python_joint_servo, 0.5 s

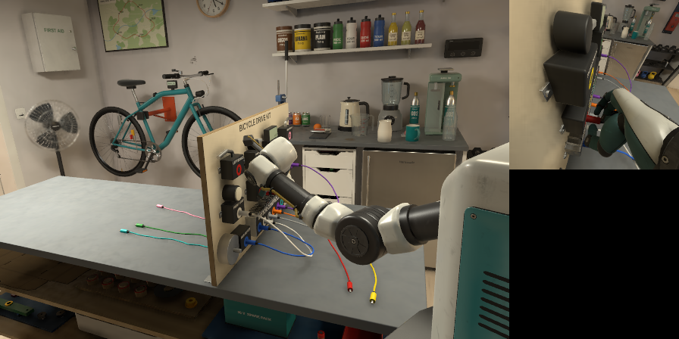R joints 56 -7 55 -33 -73 81, 734 -227 171, 45 18 -87, 38 -93 0, 9, tips 17 30 106, 18 65 108, 6 43 73, -10 41 62, -22 39 56. Torso joints 359. Base. Camera -76 390 560, 78 -56 -29, -60 -80 -5
arm.servo_j([0.984, -0.127, 0.954, -0.574, -1.274, 1.421])
arm.gripper.move(0.009)
arm.move_thumb(0.017, 0.030, 0.106)
arm.move_index(0.018, 0.065, 0.108)
arm.move_middle(0.006, 0.043, 0.073)
arm.move_ring(-0.010, 0.041, 0.062)
arm.move_little(-0.022, 0.039, 0.056)
torso.move(0.359)
base.move(0.000, 0.000, 0.000)

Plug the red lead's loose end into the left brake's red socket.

arm.servo_j([0.979, -0.126, 1.000, -0.568, -1.309, 1.396])
arm.move_thumb(0.017, 0.029, 0.106)
arm.move_index(0.018, 0.064, 0.108)
arm.move_middle(0.006, 0.044, 0.073)
arm.move_ring(-0.010, 0.041, 0.066)
arm.move_little(-0.021, 0.039, 0.060)
base.move(0.000, 0.000, 0.001)
